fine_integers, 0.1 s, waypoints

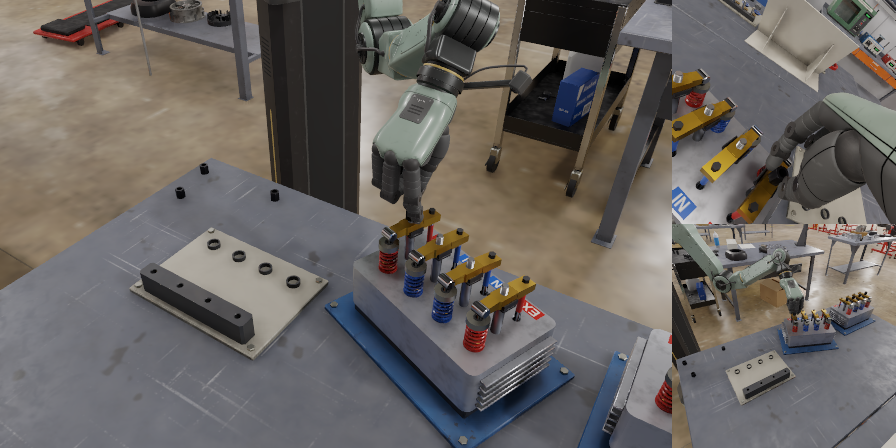R 655 -250 201, 2 -2 -100, 33 -94 3, 0, tips 7 45 148, 34 64 149, 8 54 85, -14 50 75. Base. Camera 1205 -687 703, -69 39 -61, 50 87 -1
65509,-24976,20095,30718,5182,284,0,689,4533,14813,3354,6423,14915,802,5393,8462,-1421,5025,7472,0,0,0

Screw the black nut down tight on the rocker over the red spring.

65557,-25050,20149,30713,5256,205,5,1931,4856,14697,2523,6162,14717,800,5386,8464,-1421,5023,7397,2,0,2
